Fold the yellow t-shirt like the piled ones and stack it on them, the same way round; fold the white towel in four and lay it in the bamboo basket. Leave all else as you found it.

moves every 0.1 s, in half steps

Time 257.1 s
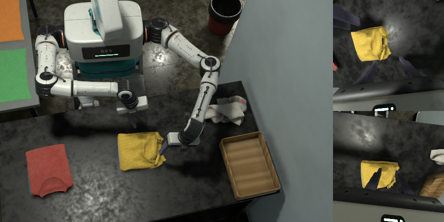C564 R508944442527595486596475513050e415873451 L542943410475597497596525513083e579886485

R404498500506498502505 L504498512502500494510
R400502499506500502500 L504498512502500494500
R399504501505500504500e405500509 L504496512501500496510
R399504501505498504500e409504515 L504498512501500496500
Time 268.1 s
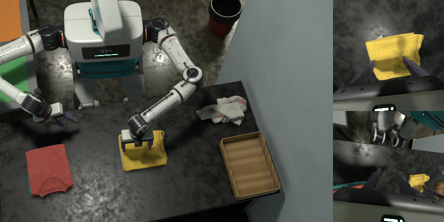C564 R427948444542590514589456514058e341892482 L506960421500600500599500516105e561887471

R420516513512494490500 L500514500e500500500
R425518513511494489500 L500512500500498500500e500500500
R431518513510496491500 L500510500e500502500
R441516510506498496500 L500512500
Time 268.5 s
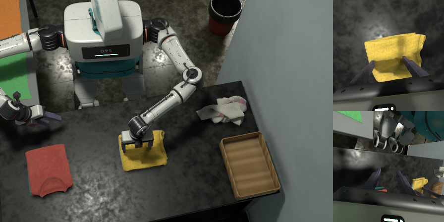C564 R411952447549584523584448513058e335897493 L506963421500600500599500517105e561887471

R452514508 L500508500
R473510505 L500504500
R491504501
hold
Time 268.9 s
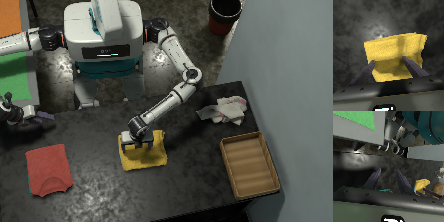C564 R404954448549584523584447513058e333898497 L506964421500600500599500517105e561888471

R500500500502500501500
hold
hold
hold
L500502500
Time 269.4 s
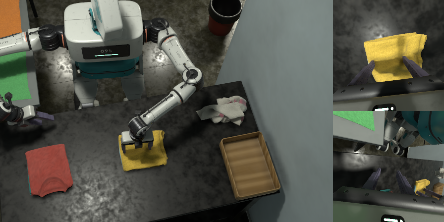C564 R404954448549584524584447513058e333898497 L506964421500600500599500517105e561888471

L500506500
L500512500
L500510500
L500508500
